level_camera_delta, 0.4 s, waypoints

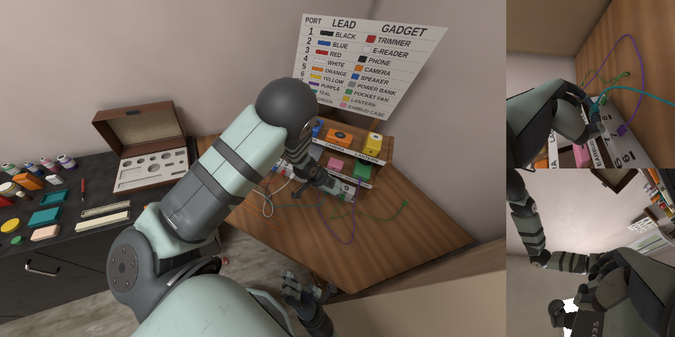R 109 452 62, 7 -99 10, -88 -2 48, 14, tips 15 21 91, 14 58 92, 6 36 62, -9 34 55. L 270 548 360, 21 88 43, -90 0 44, 5, tips 14 -26 90, 16 -50 92, 5 -38 52, -8 -36 47. Base. Head 40 49. Camera 1463, 0 76 65, 100 0 0

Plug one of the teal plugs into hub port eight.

R500500500500500500501t501499500i500499500m500500500r500500499 L542555492509507495495t502483491i502516490m500500500r500500501 B500500500 E499500
